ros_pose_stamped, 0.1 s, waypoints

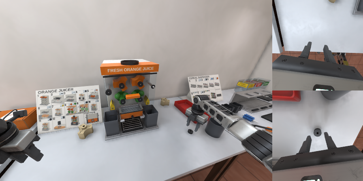R 547 -426 56, 0 -1 -100, -90 -43 1, 45. L 352 340 192, 15 -1 -99, 0 -100 0, 42. Base. Camera 132 -9 537, 90 -8 -42, -9 -100 0
right_pose: {position: {x: 0.5466, y: -0.4262, z: 0.0564}, orientation: {x: 0.845, y: -0.535, z: 0.001, w: 0.005}}
right_gripper: {position: 0.0447}
left_pose: {position: {x: 0.3524, y: 0.3399, z: 0.1922}, orientation: {x: 0.997, y: -0.001, z: 0.075, w: 0.003}}
left_gripper: {position: 0.0416}
base: {forward: 0.0000, left: 0.0000, turn_left: 0.000}

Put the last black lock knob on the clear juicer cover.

right_pose: {position: {x: 0.5466, y: -0.4262, z: 0.0364}, orientation: {x: 0.844, y: -0.536, z: 0.000, w: 0.004}}
left_pose: {position: {x: 0.3522, y: 0.3407, z: 0.1923}, orientation: {x: 0.997, y: -0.006, z: 0.079, w: 0.001}}
base: {forward: 0.0002, left: -0.0001, turn_left: 0.000}
